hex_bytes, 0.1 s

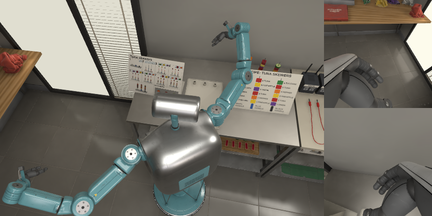R 281 1046 1136, -72 67 -15, 22 43 88, 43, tips 15 18 124, 22 76 125, 4 77 125. L -682 1093 330, 42 67 61, 90 -42 -14, 36, tips 15 -21 125, 21 -72 126, 4 -72 125. Base. Camera 1433, -5 85 52, 100 6 0

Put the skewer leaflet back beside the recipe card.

8A07F49048008008008BA800800800800800800800800800800800800800800800A00800800800800800800800800800800800800
